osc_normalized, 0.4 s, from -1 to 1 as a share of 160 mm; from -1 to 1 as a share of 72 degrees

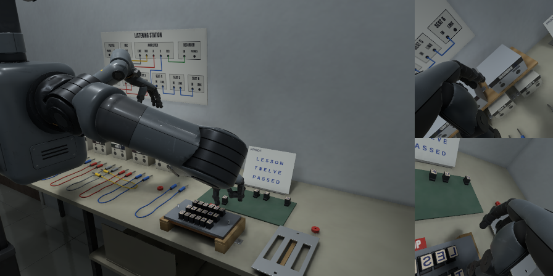R 480 -308 119, 0 0 -100, 74 -67 0, 40, tips 17 8 124, 27 85 125, 6 44 74, -13 40 66. L 583 168 345, 0 0 -100, -100 0 0, 96, tips 17 13 122, 29 -106 123, 6 -107 125, -18 -107 121. Base. Camera -225 -776 607, 75 59 -31, 61 -79 -1

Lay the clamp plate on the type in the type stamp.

[0.000, 0.000, 0.000, 0.000, 0.000, 0.000, -0.24, -0.001, -0.080, 0.000, 0.005, 0.080, 0.008, 0.000, 0.068, 0.207, 0.000, 0.000, 0.000, 0.000, 0.000, 0.000, 0.000, 0.000, 0.000, -1.00, 0.000, 0.000, 0.000, 0.000, 0.000, 0.000, 0.000, 0.000, 0.000, 0.000, 0.000, 0.000, 0.000, 0.000, 0.000]
